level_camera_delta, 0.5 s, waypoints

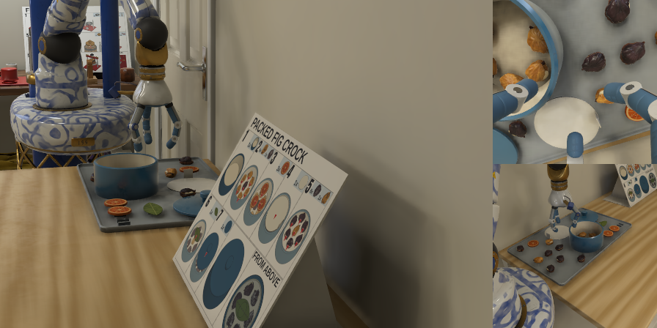R -212 438 1871, 0 100 0, 60 0 80, 68, tips 0 -48 147, 35 20 147, -33 19 147. Base. Camera 1341, 0 25 97, 100 -1 0

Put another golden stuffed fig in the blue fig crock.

R527506541500505501470t500518500i488493500m510494500 B500501500
